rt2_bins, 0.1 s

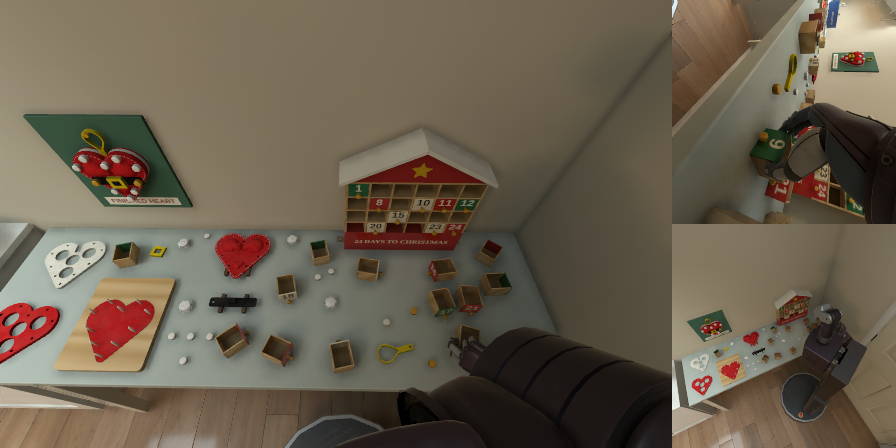R 168 -393 812, 52 -48 -70, 68 74 0, 41, tips 13 13 105, 20 66 105, 5 66 106, -9 34 51, -17 33 46. Base. Head -26 52. Camera 116 -36 1522, 56 -27 -78, -44 -90 0

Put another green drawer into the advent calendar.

0 128 128 128 128 128 128 173 128 128 128 128 128 128 128 128 128 128 128 127 128 128 128 128 128 128 128 128
